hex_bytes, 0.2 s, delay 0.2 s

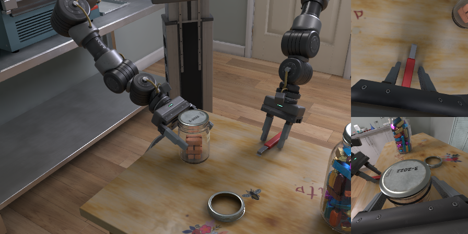R 31 626 916, 72 41 -56, -62 0 -79, 110. L 254 688 962, -30 90 -31, -71 0 71, 46. Camera 705, -2 53 85, 100 4 0

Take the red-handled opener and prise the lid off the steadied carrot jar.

8008008008008008004F2801803806800800800FF8
